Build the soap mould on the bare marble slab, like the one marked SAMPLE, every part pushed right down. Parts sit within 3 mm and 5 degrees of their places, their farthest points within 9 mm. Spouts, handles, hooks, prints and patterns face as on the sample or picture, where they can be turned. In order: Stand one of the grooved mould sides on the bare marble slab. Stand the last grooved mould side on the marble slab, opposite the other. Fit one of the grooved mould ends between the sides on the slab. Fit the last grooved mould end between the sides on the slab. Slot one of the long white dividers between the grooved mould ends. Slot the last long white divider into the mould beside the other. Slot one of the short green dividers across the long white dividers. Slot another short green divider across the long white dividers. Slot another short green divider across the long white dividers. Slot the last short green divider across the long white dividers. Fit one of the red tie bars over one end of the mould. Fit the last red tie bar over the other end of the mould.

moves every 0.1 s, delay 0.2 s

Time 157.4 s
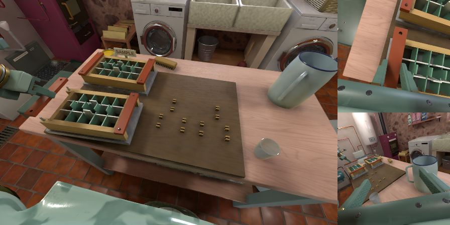C554 R636544292435514575576499565110e623579215 L398583332506591541599500485028e362537244

hold
L499500500
L499502500501499499500
L499505500
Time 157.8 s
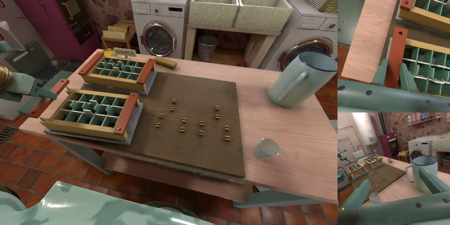C554 R636544292435514575576499565110e623579215 L398584332506591541599500485028e362537244

L499506500
L499507500
L500507500
L500507500
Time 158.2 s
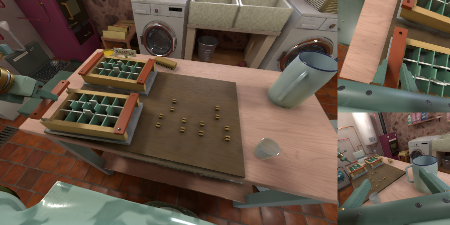C554 R636544292435514575576499565110e623579215 L398586332507591542599500485028e362538243

L500508499
L500508499
L500507500
hold
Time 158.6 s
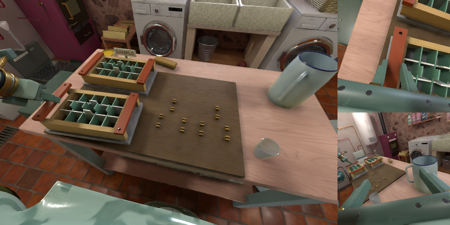C554 R635544292435514575576499565110e623579215 L398589332506591542599500485028e362538244

hold
hold
L499506500
L500509500
